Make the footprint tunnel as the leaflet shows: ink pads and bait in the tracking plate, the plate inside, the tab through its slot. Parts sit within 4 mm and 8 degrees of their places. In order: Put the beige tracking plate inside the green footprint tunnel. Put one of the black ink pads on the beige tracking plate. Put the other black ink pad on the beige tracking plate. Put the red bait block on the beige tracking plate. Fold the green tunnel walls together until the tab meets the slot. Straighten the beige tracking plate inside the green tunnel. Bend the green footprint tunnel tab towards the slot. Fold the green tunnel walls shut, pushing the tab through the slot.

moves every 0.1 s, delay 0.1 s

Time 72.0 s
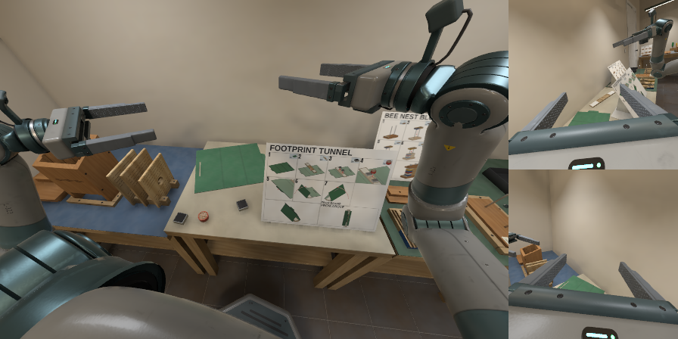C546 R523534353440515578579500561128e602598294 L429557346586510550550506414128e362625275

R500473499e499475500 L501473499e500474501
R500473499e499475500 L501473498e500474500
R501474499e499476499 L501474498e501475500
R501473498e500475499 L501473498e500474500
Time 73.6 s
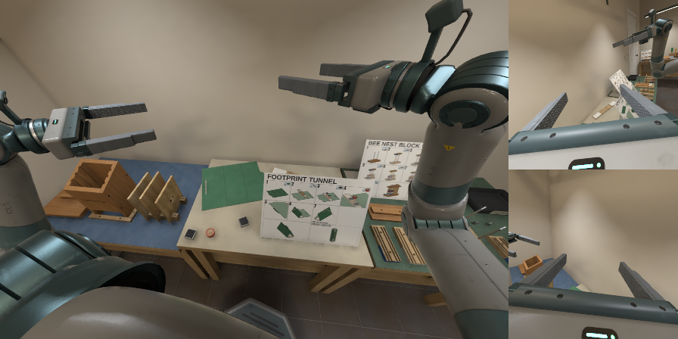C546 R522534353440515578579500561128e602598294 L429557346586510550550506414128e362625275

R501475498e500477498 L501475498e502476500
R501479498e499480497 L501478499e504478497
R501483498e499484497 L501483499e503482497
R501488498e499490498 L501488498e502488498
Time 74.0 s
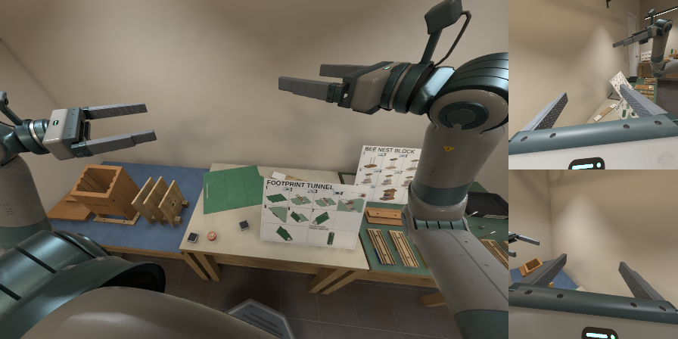C546 R522534353440515578579499561128e602599293 L429557346586510550550506414128e362626274

Re500495499 L501493498
hold
hold
hold
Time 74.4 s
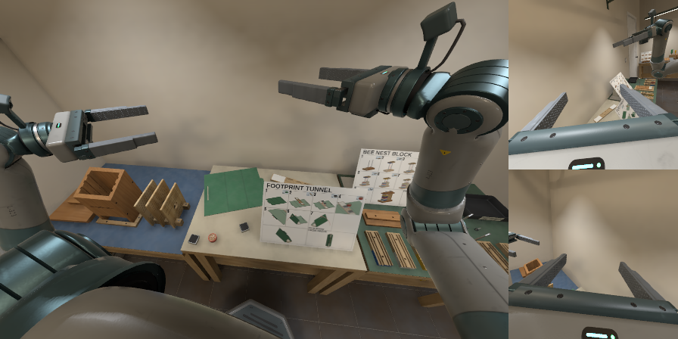C546 R522536353440515578579500561128e602600293 L429559346586510550550506414128e363627274

hold
hold
R501498498 B504502507
B512506521
B521512537
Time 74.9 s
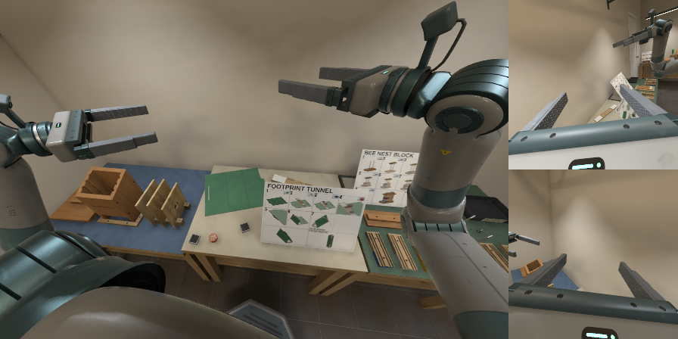C546 R523535353440515578579499561128e602600292 L429558346586510550550506414128e363627275

B528517551
B534520562
B538522569
B539524571
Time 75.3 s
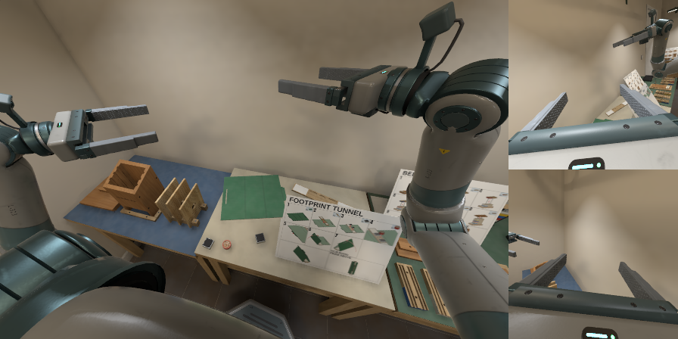C546 R522536353440515578579500561128e603600287 L429559346586510550550506414128e364627275

B537523569
B534521564
B529517555
B522513542
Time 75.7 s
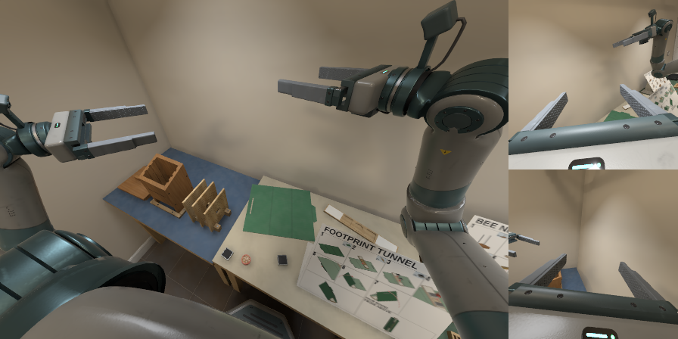C546 R522535352440515578579500561128e604600288 L429559345586510550550506414128e365627273

B514508526
B506503511
hold
hold
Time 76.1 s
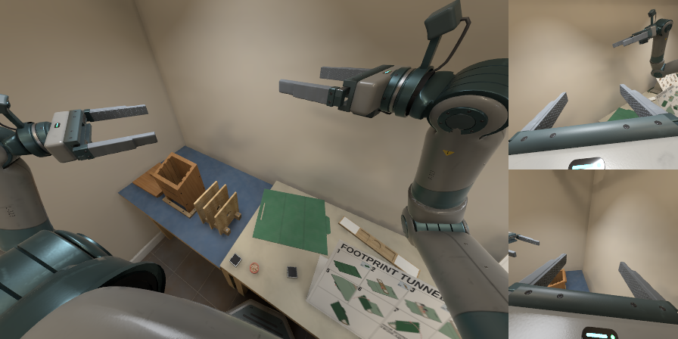C546 R523535352440515578579499561128e602600292 L430558345586510550550506414128e363627273

hold
hold
hold
hold
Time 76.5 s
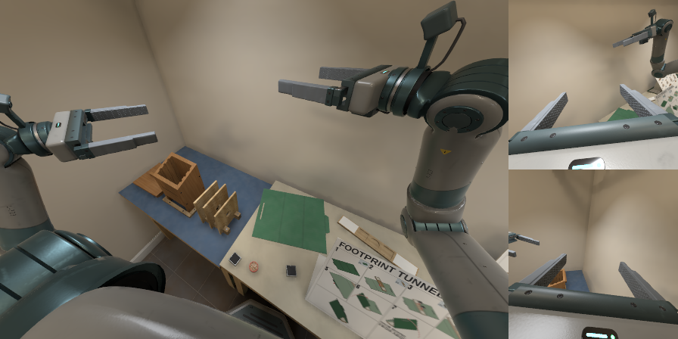C546 R522535353440515578579500561128e602600293 L429559346586510550550506414128e363627274

hold
hold
hold
hold
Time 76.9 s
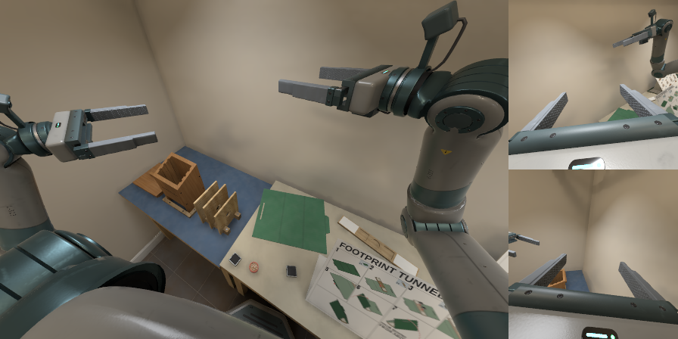C546 R523535353440515578579500561128e602600293 L429558346586510550550506414128e363627274

hold
R510512496498500498466 L509514496497504500460
R521526493496500496500 L518530493495509500460
R533540489494500495500 L527547491492513500460
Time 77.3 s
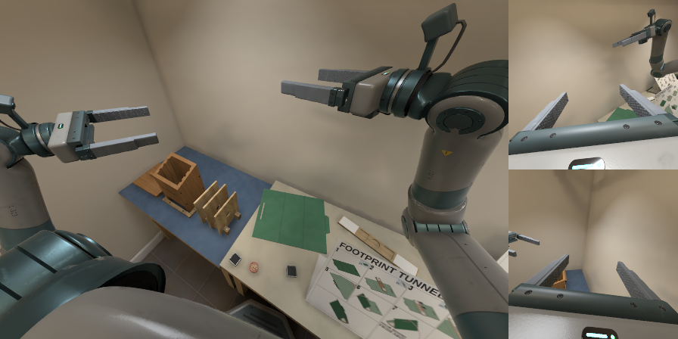C546 R524537352440517578579499561102e603600292 L431561345587511548548504412111e364627273

R539548488492499494500 L532555489491515501481
R541552488491499493500 L534560489490516502500
R541554488491499492500 L535561487490517502500
R540554487491499492500 L536560486491517503500
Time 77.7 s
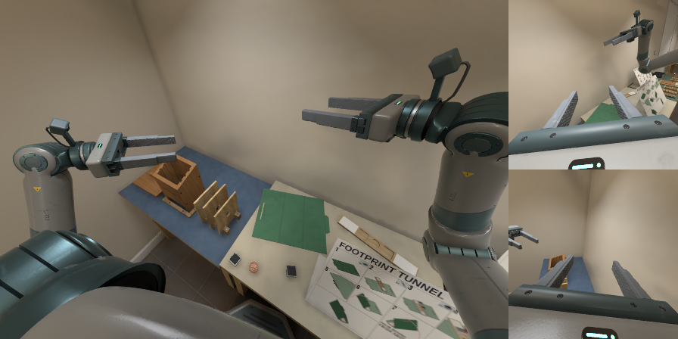C546 R538556349441530575579499562094e615609277 L442583342595516528529494405077e371636268

R541554487491499493500 L538559484492517505500
R541554487491499493500 L541557482494516508500
R542554487491499493500e522515455 L544555480495515510500
R542554487491499492500 L545552479497515511500
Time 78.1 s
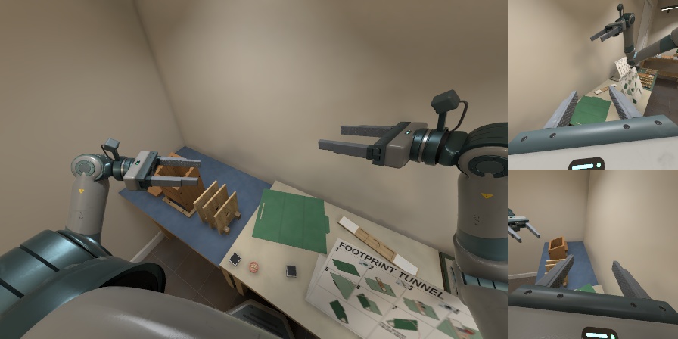C546 R550573345443540572578499563094e623614264 L454600338597523510513488402077e374639267

R542554487491499492500 L546550478499514512500
R541554487491500492500 L547548477500514513500
R542554487491500492500 L548548476501513514500
R542553486491500492500 L548547476502513515500
